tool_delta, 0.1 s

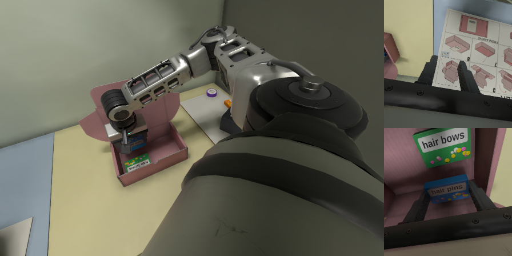R -209 435 359, -13 96 24, -88 0 -48, 73. L -399 241 -38, -15 94 31, -91 0 -43, 40. Base. Head -60 45. Camera 503, 0 71 70, 100 0 0

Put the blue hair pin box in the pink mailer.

R511500535500500500498 L500500500 B500500500
